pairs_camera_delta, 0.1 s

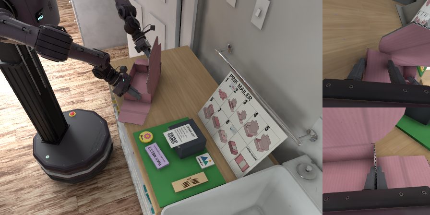R -105 -54 1194, 75 54 38, -19 73 -66, 2. L -40 -240 1313, 53 84 9, -15 20 -97, 51. Base. Camera 885, 0 -67 -74

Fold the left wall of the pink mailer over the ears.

R: position x=-1 y=+4 z=+4 rotation rx=-0.2 ry=+0.0 rz=-0.1 grip=-2 | L: position x=-3 y=+15 z=-16 rotation rx=+7.3 ry=+1.9 rz=-3.6 grip=-1 | base forward=+0 left=+0 turn_left=+0.0
